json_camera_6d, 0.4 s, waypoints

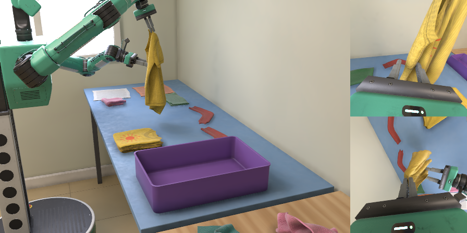R -120 -455 1928, 36 87 34, -93 37 5, 3. L -153 -294 2046, 96 28 1, -10 34 -93, 41. Base. Camera 740, -2 -94 -34
{"right": {"position": [-0.120, -0.455, 1.928], "rotation": [0.085, 0.336, -0.938, -0.930, 0.365, 0.046], "gripper": 0.003}, "left": {"position": [-0.153, -0.294, 2.046], "rotation": [0.266, -0.895, -0.357, -0.095, 0.344, -0.934], "gripper": 0.041}, "base": [0.000, 0.000, 0.000]}

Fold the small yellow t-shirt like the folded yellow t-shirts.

{"right": {"position": [-0.120, -0.455, 1.928], "rotation": [0.084, 0.336, -0.938, -0.930, 0.365, 0.047], "gripper": 0.002}, "left": {"position": [-0.150, -0.293, 2.047], "rotation": [0.261, -0.897, -0.356, -0.095, 0.343, -0.935], "gripper": 0.041}, "base": [0.000, 0.000, 0.000]}
